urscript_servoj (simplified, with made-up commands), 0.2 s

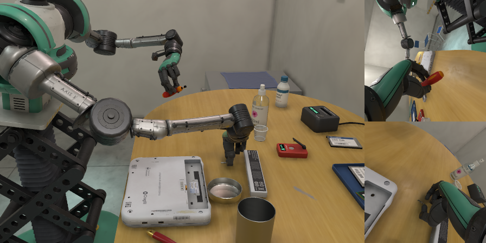R joints 61 19 -42 50 78 -77 -76, 606 -124 6, 1 0 -100, 6 100 0, 6, tips 17 32 107, 18 62 108, 6 43 74, -10 40 66, -21 39 60. L joints 34 58 -28 107 116 -74 -105, 442 155 141, 33 -45 -83, 54 81 -22, 14, tips 15 -31 124, 24 -61 125, 7 -60 125, -11 -43 56, -22 -42 51. Torso joints 220. Camera 439 -1012 574, 2 90 -43, 100 -3 0
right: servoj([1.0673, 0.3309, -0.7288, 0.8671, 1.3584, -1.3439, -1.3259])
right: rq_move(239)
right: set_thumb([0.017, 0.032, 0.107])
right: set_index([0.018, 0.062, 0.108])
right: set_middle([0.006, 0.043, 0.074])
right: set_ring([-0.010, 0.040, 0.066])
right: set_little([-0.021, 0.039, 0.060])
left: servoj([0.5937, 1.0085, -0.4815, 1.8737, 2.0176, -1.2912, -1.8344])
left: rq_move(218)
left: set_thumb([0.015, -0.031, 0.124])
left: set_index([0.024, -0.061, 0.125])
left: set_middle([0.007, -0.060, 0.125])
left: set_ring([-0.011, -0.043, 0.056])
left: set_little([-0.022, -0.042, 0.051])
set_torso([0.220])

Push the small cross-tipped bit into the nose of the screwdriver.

right: servoj([1.0666, 0.3244, -0.7291, 0.8509, 1.3573, -1.3379, -1.3368])
right: set_thumb([0.017, 0.032, 0.106])
right: set_middle([0.006, 0.044, 0.075])
right: set_ring([-0.011, 0.040, 0.066])
left: rq_move(255)
left: set_thumb([0.017, -0.048, 0.119])
left: set_index([0.022, -0.053, 0.122])
left: set_middle([0.006, -0.053, 0.122])
